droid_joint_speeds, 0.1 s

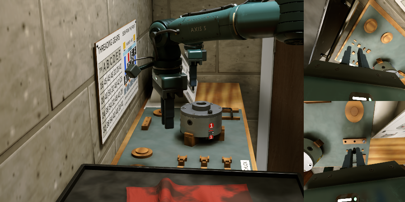R joints 92 44 -94 92 91 -88 37, 501 -219 134, 0 -1 -100, 21 -98 1, 11. L joints 112 44 -118 84 107 -80 55, 527 280 168, 0 0 -100, 36 -93 0, 21. Torso joints 429. Base. Camera 406 1196 505, 16 -94 -30, -99 -16 -3

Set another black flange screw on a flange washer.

[0.21, -0.13, 0.04, -0.09, 0.24, -0.11, -0.91, 1.00, 0.01, -0.01, 0.01, -0.01, 0.01, -0.02, -0.01, 0.81, -0.009, 0.000, 0.000, 0.00]
